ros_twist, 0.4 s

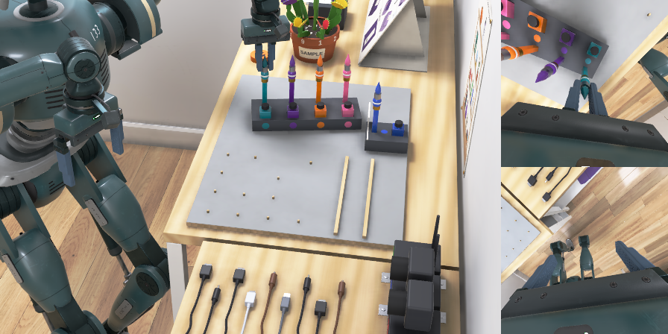R 368 -195 1089, 0 0 -100, 0 -100 0, 110. L 263 465 954, -1 0 -100, -66 -75 1, 16. Base. Camera 1330 -985 1967, -49 64 -59, 80 60 -1

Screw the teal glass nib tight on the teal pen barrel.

right_twist: {linear: {x: 0.000, y: 0.000, z: 0.000}, angular: {x: 0.00, y: 0.00, z: 0.00}}
right_gripper: {position: 0.110}
left_twist: {linear: {x: 0.000, y: 0.000, z: 0.000}, angular: {x: 0.00, y: 0.00, z: 0.00}}
left_gripper: {position: 0.009}
cmd_vel: {linear: {x: 0.000, y: 0.000}, angular: {z: 0.000}}
